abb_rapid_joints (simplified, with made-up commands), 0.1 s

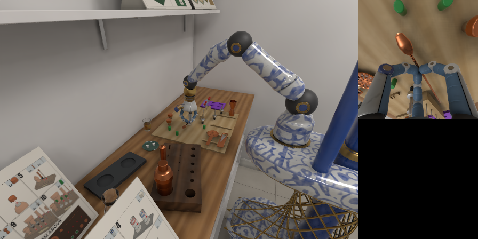R joints -13 46 -15 92 16 43 40, 574 21 38, 1 0 -100, 65 -76 1, 2, tips 0 -8 133, 9 6 133, -8 3 133. Torso joints 532. Base. Camera 58 852 616, 50 -71 -49, -82 -57 -1
MoveAbsJ [-12.9,46.4,-15.2,91.9,16.2,43.2,39.7], v10, fine, tool0;
g_MoveTo 2.2;
Set_thumb [0.0,-8.2,133.2];
Set_index [9.4,5.6,133.1];
Set_middle [-7.6,3.0,133.1];
Set_torso [532.3];
Set_base [0.0,0.0,0.0];

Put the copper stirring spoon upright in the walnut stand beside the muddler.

MoveAbsJ [-16.8,45.9,-15.9,88.6,15.6,47.2,44.2], v200, fine, tool0;
g_MoveTo 0.0;
Set_thumb [0.0,-4.7,130.7];
Set_index [1.6,0.7,128.2];
Set_middle [-2.5,1.2,128.2];
Set_base [0.1,-0.1,0.0];
